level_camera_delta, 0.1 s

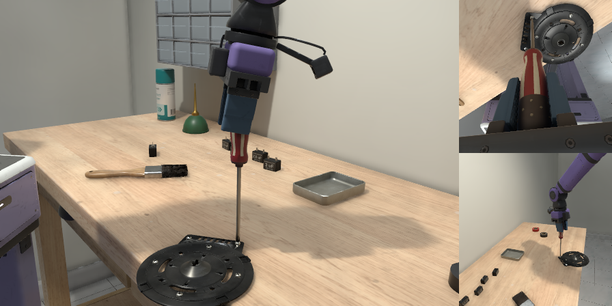R 8 131 583, -18 98 -3, 13 -1 -99, 27. Camera 331, 0 29 96, 100 -1 0

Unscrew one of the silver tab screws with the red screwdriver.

R501503499501445499490
